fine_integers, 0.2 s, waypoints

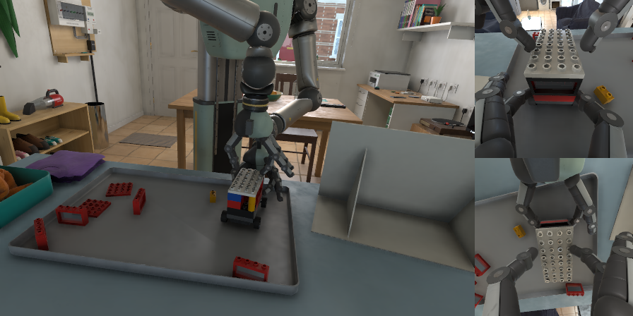R 471 -246 123, 0 0 -100, 74 67 0, 51, tips 0 -35 145, 23 98 133, 0 33 147, -23 102 130. L 452 -221 48, 62 -65 -44, -74 -67 -7, 58, tips 0 39 145, 23 -77 145, 0 -36 147, -23 -78 145. Base. Camera 984 -638 410, -76 52 -38, 54 84 6
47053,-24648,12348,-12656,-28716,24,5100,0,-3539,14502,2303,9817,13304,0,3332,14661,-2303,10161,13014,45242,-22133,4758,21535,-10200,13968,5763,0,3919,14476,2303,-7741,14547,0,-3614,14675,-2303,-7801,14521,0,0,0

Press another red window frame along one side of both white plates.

46234,-27044,13413,-11791,-29153,-20,4071,0,-2885,14500,2303,10245,12882,0,2672,14662,-2303,10204,12984,45265,-22158,4668,21557,-10227,13974,4298,0,2088,14137,2303,-7812,14492,0,-750,13967,-2303,-7824,14493,-15,6,1
